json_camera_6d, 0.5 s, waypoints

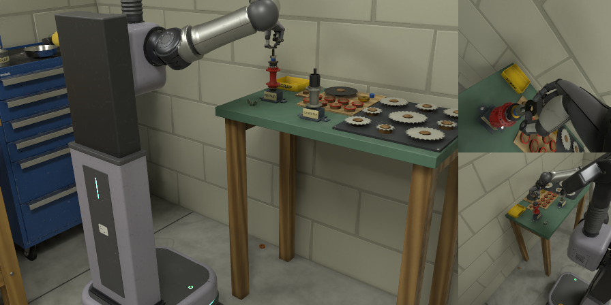R 160 -378 1783, 3 92 38, 65 -31 69, 15, tips 14 18 92, 15 55 92, 5 38 53, -9 36 47. Base. Camera 1390, -3 -92 -38
{"arm": {"position": [0.160, -0.378, 1.783], "rotation": [-0.758, -0.226, 0.612, 0.652, -0.309, 0.693], "gripper": 0.015, "thumb": [0.014, 0.018, 0.092], "index": [0.015, 0.055, 0.092], "middle": [0.005, 0.038, 0.053], "ring": [-0.009, 0.036, 0.047]}, "base": [0.000, 0.000, 0.000]}

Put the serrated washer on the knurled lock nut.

{"arm": {"position": [0.161, -0.372, 1.786], "rotation": [-0.759, -0.224, 0.612, 0.650, -0.309, 0.694], "gripper": 0.000, "thumb": [0.013, 0.020, 0.090], "index": [0.016, 0.049, 0.090], "middle": [0.005, 0.038, 0.053], "ring": [-0.009, 0.036, 0.047]}, "base": [0.000, 0.000, 0.000]}
